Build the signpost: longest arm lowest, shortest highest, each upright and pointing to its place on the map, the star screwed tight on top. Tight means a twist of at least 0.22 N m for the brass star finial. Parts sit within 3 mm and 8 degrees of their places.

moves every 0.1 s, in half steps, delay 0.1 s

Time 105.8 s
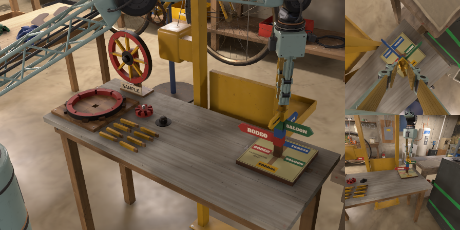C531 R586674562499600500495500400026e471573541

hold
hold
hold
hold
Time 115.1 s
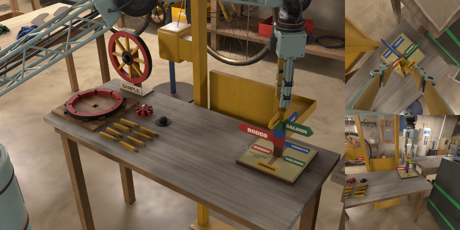C531 R586674562499600500495500400062e471574541

R500500500500500500460
R500500500500500500460
R500500500500500500467
hold
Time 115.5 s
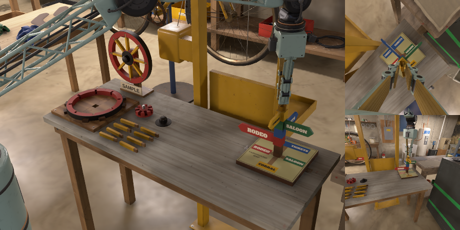C531 R586674562500600500496500400007e471574541

hold
hold
hold
hold
R500500502500536500500
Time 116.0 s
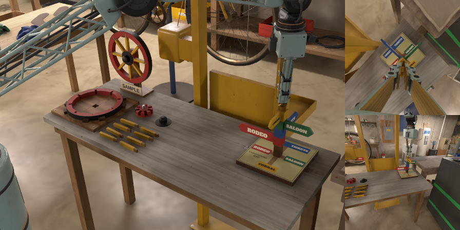C531 R586674562500600500496500400007e471574541

R500500502500570500500
R500500500500582500500
R500500500500584500500
R500500500500584500500
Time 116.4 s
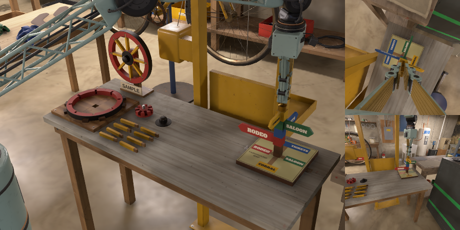C531 R586674562499600500442500418007e471574541

R500500500500582498500
R498500500500584498500
R498500500500584500500
R498500500500582500500
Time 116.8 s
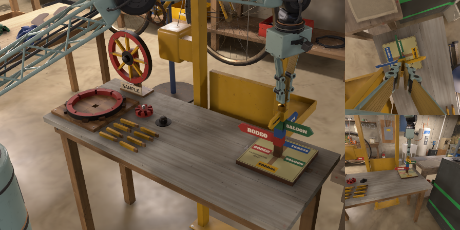C531 R586675562500600501408501460007e471573541

R498500500500582500500
R498500500500582500500
R498500500500584502500
R498500500500584502500
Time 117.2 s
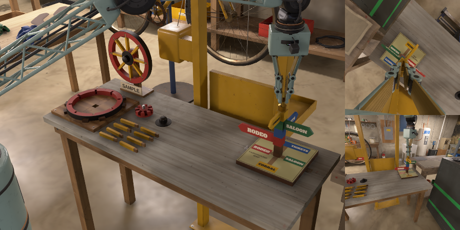C531 R586675562501600500404500529007e471573541

R498500500500584500500
R498500500500582500500
R498500500500582500500
R496500499500582500500
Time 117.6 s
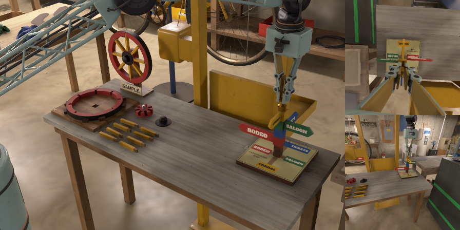C531 R586675562501600500439500579007e471573541

R496500499500584500500
R496500499500584500500
R496500499500582500500
R496500501500582500500
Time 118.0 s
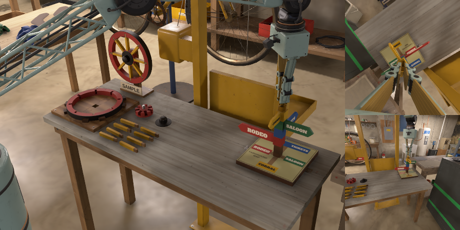C531 R586675562500600500489500599007e471573541

R496500501500584500500
R496500501500584500500
R496500501500582500500
R496500501500582500500
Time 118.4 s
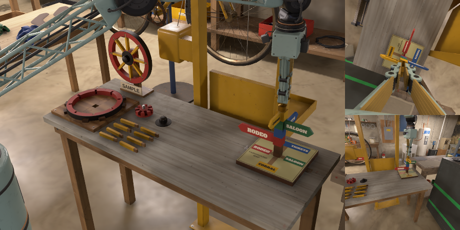C531 R586675562500600500556500583007e471573541

R496500501500582500500
R498500502500584500500
R498500502500584500500
R498500502500582500500
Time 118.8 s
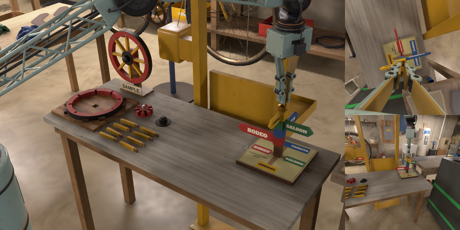C531 R586675562500600500594500533007e471574541

R497500504500582500500
R497500504500584500500
R497500504500582500500
R498500502500574500500
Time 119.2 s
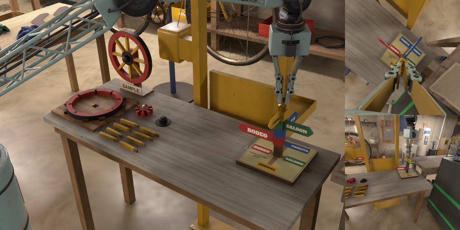C531 R586675562500600500596500472007e471574541

R498500502500558500500
R498500502500546500500
R499500504500544500500
R499500504500538500500
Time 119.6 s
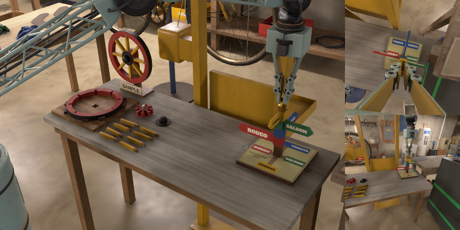C531 R586675562500600500581500442007e471573541

R500500502500528500500
R500500502500520500500
R500500502500518500500
R500500502500518500500
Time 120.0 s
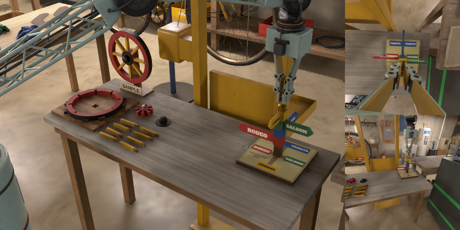C531 R586675562500600500569500428007e471574541

R500500502500520500500
R500500502500518500500
hold
hold
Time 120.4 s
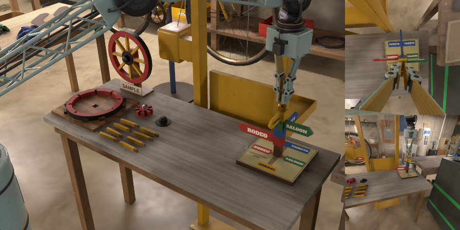C531 R586675562500600500564500423007e471574541

R500500500500500500500
hold
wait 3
R500500500500502500540
R500500500500502500540
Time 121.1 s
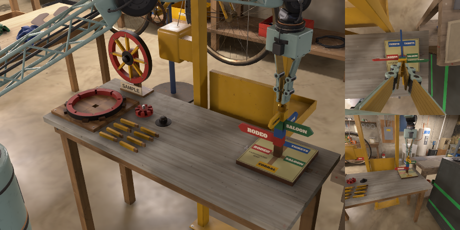C531 R586675562500600500564500424007e471574541

R500500500500502500540
R500500500500502500540
R500502500500500500540
R500500500500500500527
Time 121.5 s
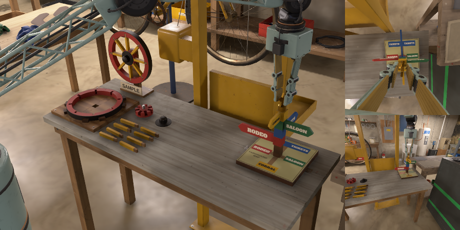C531 R586675562500600500564500423035e471574541

hold
hold
R500494500
R500478500
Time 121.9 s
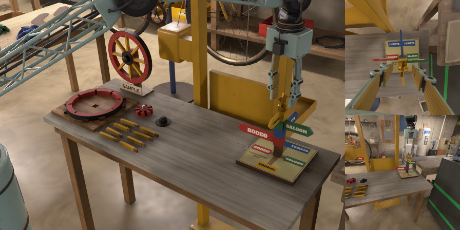C531 R586675562500600500564500423061e471574541

R498458500
R498436500
R492424498
R480420496
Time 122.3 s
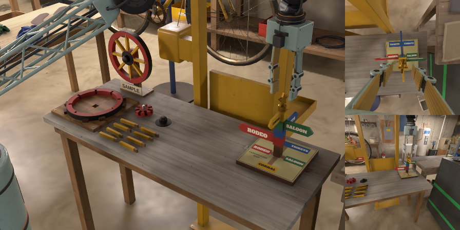C531 R586664562500600500564500423061e469570541

R467424493
R459434492
R461446492
R469462494
